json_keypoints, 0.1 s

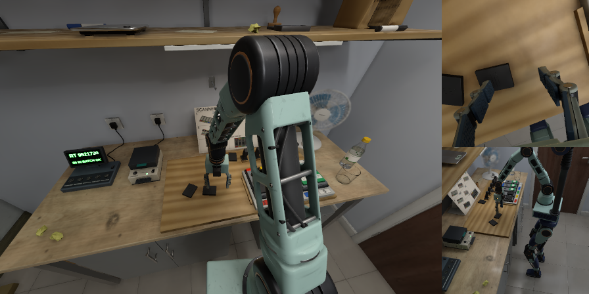R 420 123 84, 0 -1 -100, -6 -100 1, 82. Base. Camera 4 130 703, 74 -4 -67, -5 -100 0
{"arm": {"points": [420.3, 123.3, 203.7, 423.4, 173.7, 83.5, 417.3, 71.6, 84.0]}, "base": [0.0, 0.0, 0.000]}

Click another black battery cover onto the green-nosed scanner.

{"arm": {"points": [421.8, 157.4, 190.6, 425.9, 208.1, 70.6, 417.6, 106.3, 70.7]}, "base": [0.1, 0.0, 0.000]}
